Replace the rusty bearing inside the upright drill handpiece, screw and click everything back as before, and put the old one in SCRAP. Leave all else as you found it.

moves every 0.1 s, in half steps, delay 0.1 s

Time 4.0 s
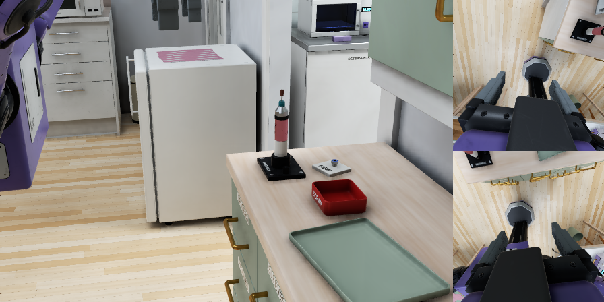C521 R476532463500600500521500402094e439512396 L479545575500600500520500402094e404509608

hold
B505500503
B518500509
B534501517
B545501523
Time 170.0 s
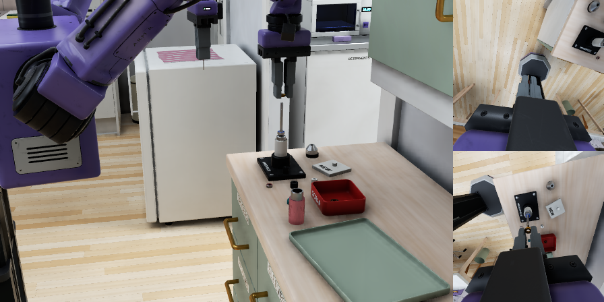C521 R527578521500600499599500517012e488508449 L485567570500600500529500404006e417509617

hold
R500500500
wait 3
R500502500
R500504500
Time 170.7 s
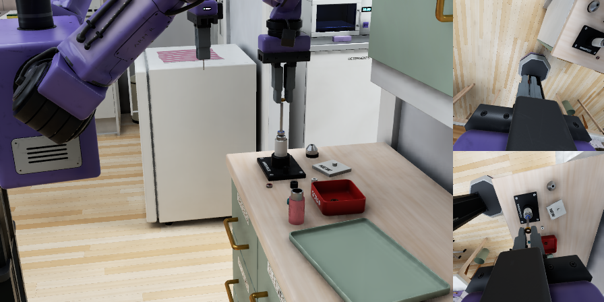C521 R528580521500600500599500517012e488508449 L486567570500600500529500404006e417509617

R500506500
R500508500
R500508500
hold
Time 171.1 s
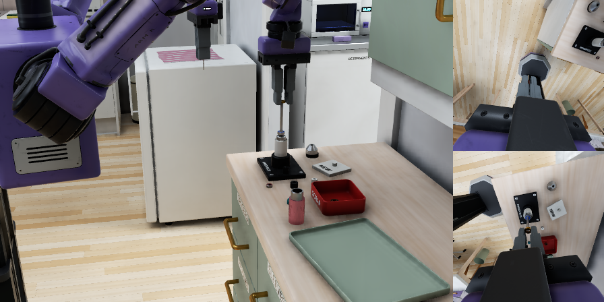C521 R528581521500600500599500517012e488509449 L486567570500600500529500404006e417509617

hold
hold
hold
R500508500
R500516500
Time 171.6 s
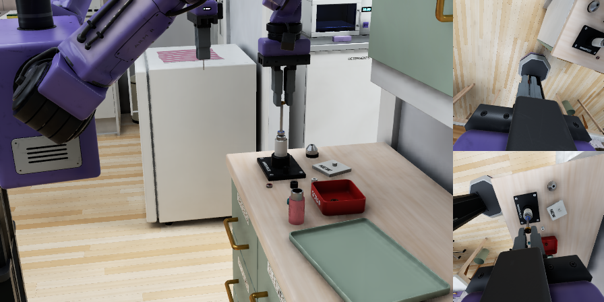C521 R528582521500600500599500517012e489509449 L486567570500600500529500404006e417509617

R500528500
R500536500
R499546498
R499552498e517520500
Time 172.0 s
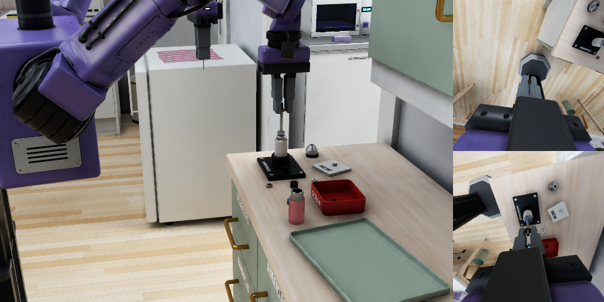C521 R527587521500600500599500517012e490510450 L485567570500600500529500404006e417509617

R500550500
R500544500
R500532500
R500522500
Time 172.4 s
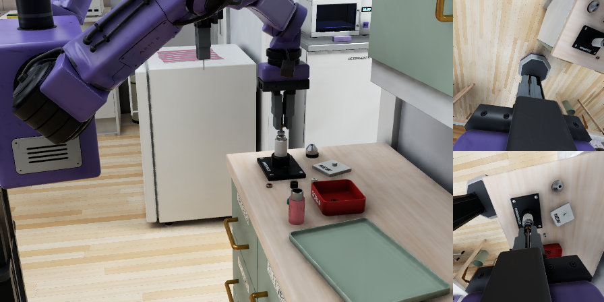C521 R528595521500600499599500517012e492513450 L486567570500600500529500404006e417509617

R500512500
hold
hold
hold
R500500500
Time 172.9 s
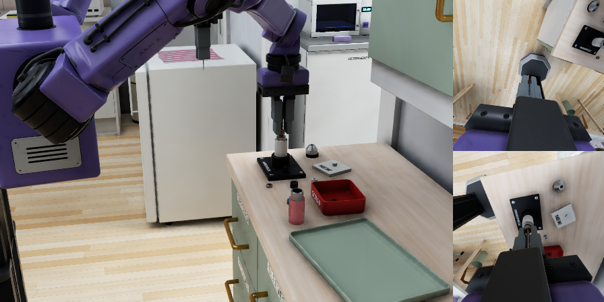C521 R528597521500600500599500517012e493514450 L485567570500600500529500404006e417509617

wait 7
R500500500500500500512
hold
hold
hold
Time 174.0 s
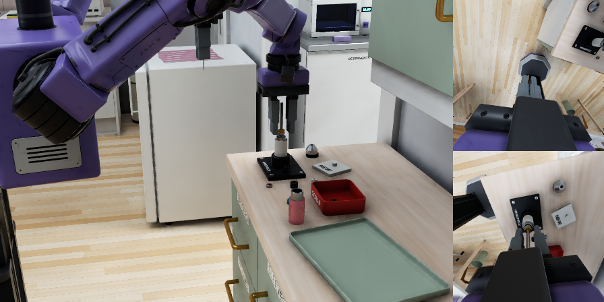C521 R528597521500600500599500517024e493514450 L486567570500600500529500404006e417509617

R500496500
R500484500
R500468500
R500446500
R499424498
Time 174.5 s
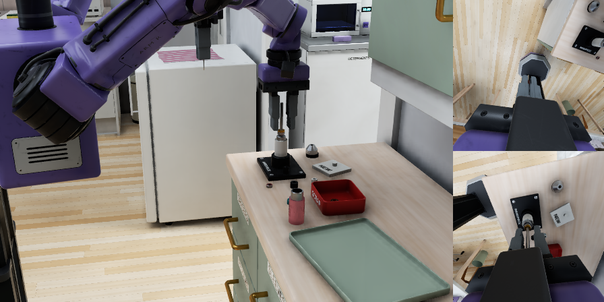C521 R528594521500600500599500517024e492513450 L486567570500600500529500404006e417509617

R499398498
R500386497500502500500e474472492
R504400495
R507428490500504500500
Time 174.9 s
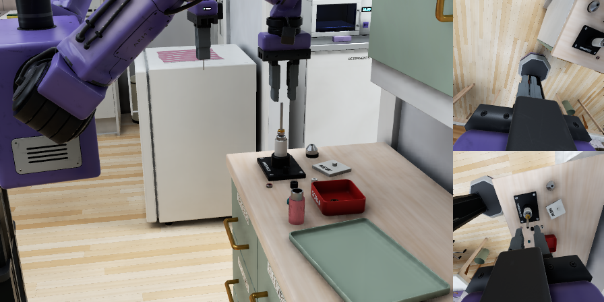C521 R528576521500600500599500517024e488508449 L485567570500600500529500404006e417509617

R516470481500506500500
R522508473500508500500
R529554466500508500500
R531588459500508500500
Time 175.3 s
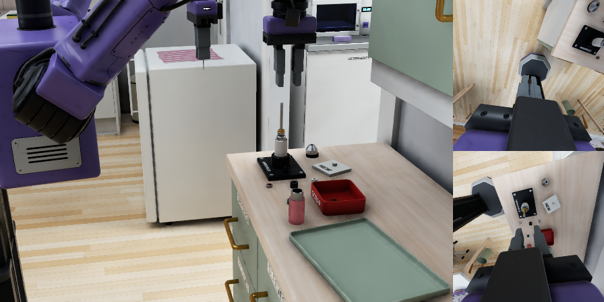C521 R530572518500600500599500513024e486507447 L485567570500600500529500404006e417509617

R533610455500508500500
R535616453500508500500e535542476
R535618456500508500500e536548478
R531614459500508500500
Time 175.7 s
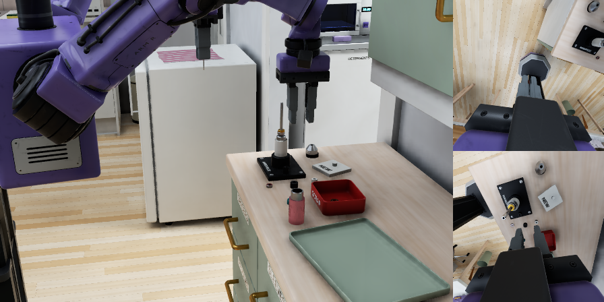C521 R536590510500600500600500508024e491512443 L486567570500600500529500404006e417509617

R528602464500508500500
R523584470500508500500
R518564477
R511544484
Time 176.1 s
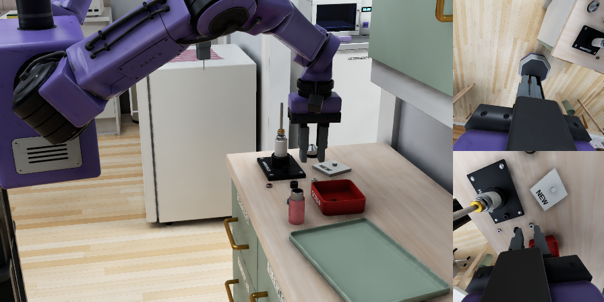C521 R541607504499600500600501503024e496519441 L486567570500600500529500404006e417509617

R506524491502502499500
R502510496
hold
hold
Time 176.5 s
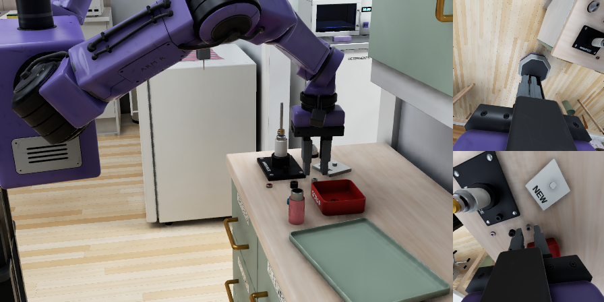C521 R542612503500600500600500502024e498522441 L486567570500600500529500404006e417509617

R500500500
R500504500
R500510500
R498518501
R498522501
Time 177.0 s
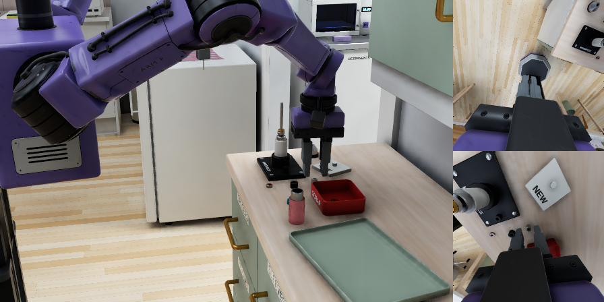C521 R542613503500600500600500502024e498522441 L486567570500600500529500404006e417509617

R498526501
R500526500
R500522500
R500514500
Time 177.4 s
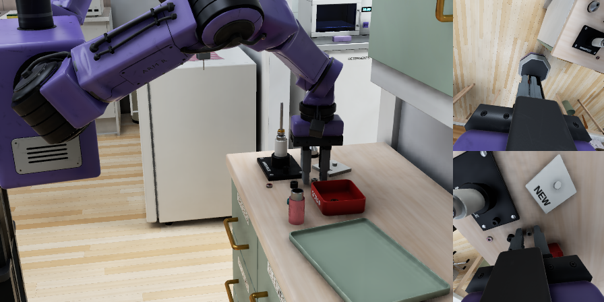C521 R542617503500600500600500502024e499524442 L486567570500600500529500404006e417509617

hold
hold
hold
R500500500500500500476
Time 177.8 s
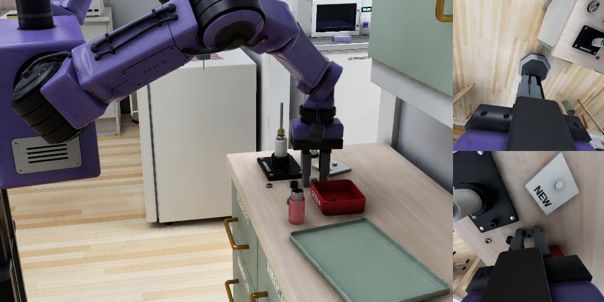C521 R542619503500600500600500502024e499524442 L486567570500600500529500404006e417509617

hold
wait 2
R500496500
R500486500
R500468500
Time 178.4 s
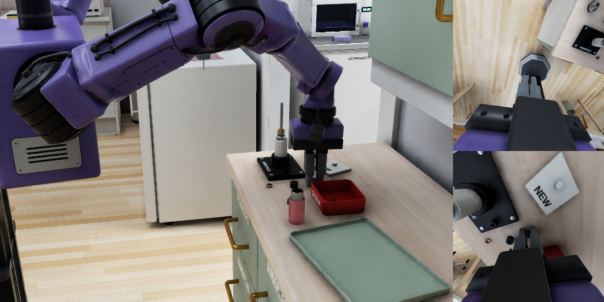C521 R542618503500600500600500502010e499524442 L486567570500600500529500404006e417509617

R498450501e490484490
R496430505e484476489
R493416510e481468494
R484402519e476460501
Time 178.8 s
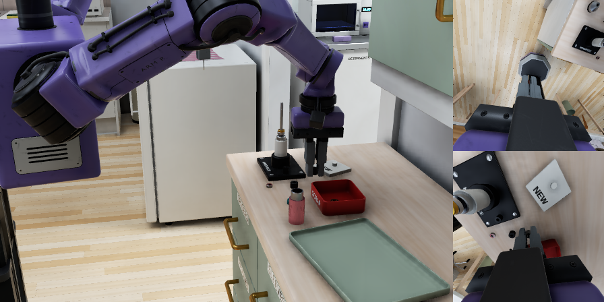C521 R542611503500600501600500502010e497521441 L486567570500600500529500404006e417509617

R477396530e472458509
R470396540e470458517
R463398551e472460526
R459404556e471462532
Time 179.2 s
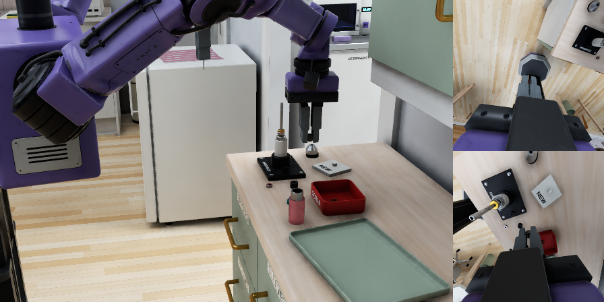C521 R539594507500600501600500502010e493514441 L486567570500600500529500404006e417509617

R456410558e474464535
R460426553e475470534
R465450547e483480530
R472480536
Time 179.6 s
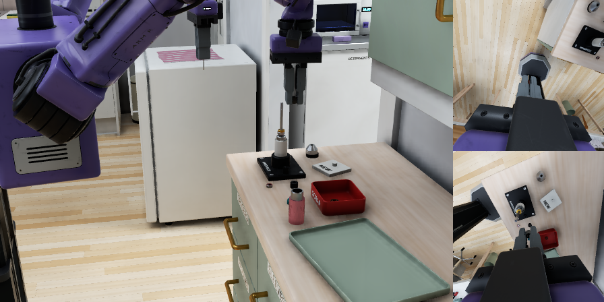C521 R532578517500600500600500502010e488508447 L486567570500600500529500404006e417508617

R479502526
R488520517
R493532508
R498530504
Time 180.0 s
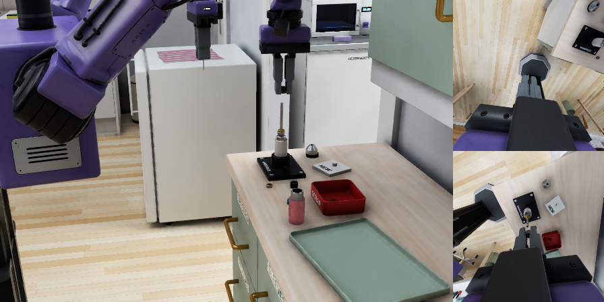C521 R527576522500600500600500502010e486507450 L485567570500600500529500404006e417509617

R500518500
hold
hold
hold
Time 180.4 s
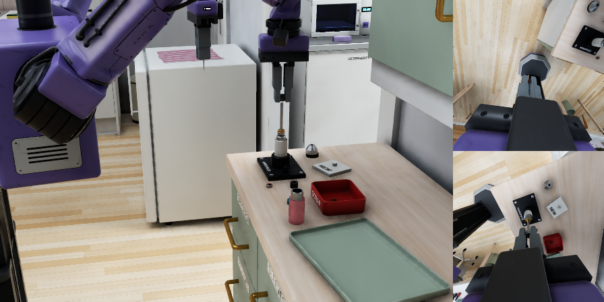C521 R527580523500600500600500502010e487507451 L486567570500600500529500404006e417509617

R499502498
hold
R500504500
R500506500
R500508500
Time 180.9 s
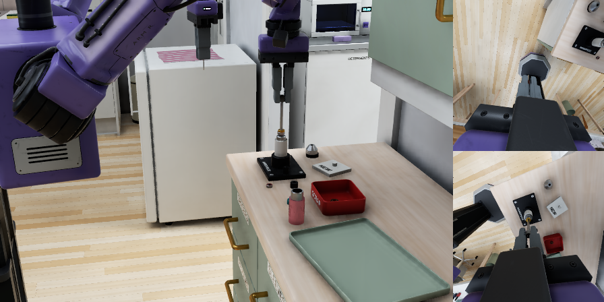C521 R527580523500600500600500502010e487508451 L486567570500600500529500404006e417509617

R500508500
R500506500
hold
hold
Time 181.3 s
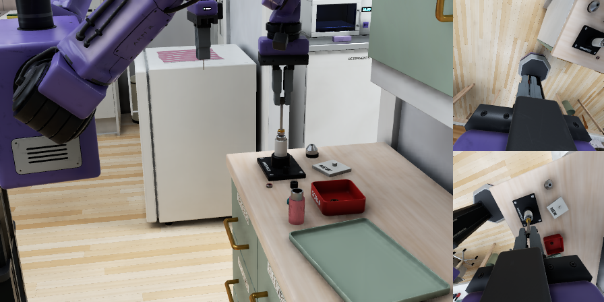C521 R527582523500600500600500502010e488508451 L486567570500600500529500404006e417509617

hold
R500506500
R500514500
R500524500
R500534500
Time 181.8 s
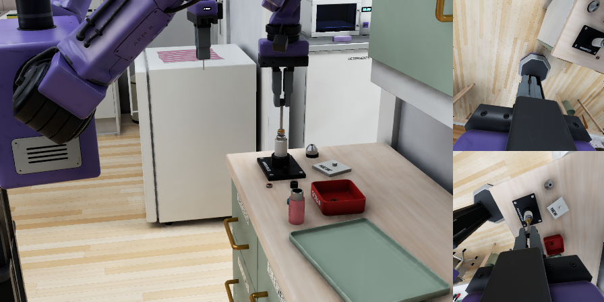C521 R527583523500600500600500502010e488508451 L485567570500600500529500404006e417509617

R500542500
R499548498
R499546498
R499540498e514516502
